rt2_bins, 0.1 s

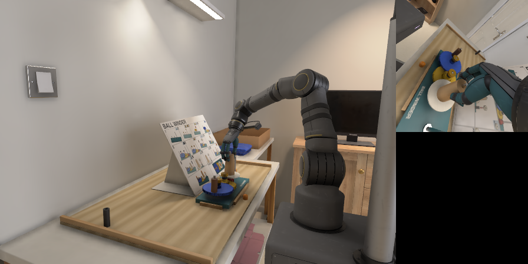R 384 -170 135, 1 0 -100, 33 95 0, 27, tips 14 19 105, 20 58 105, 6 59 105. Base. Camera 82 794 391, 41 -90 -15, -91 -42 1

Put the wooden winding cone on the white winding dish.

0 128 128 128 128 128 128 154 128 127 128 128 130 128 128 130 128 128 128 128
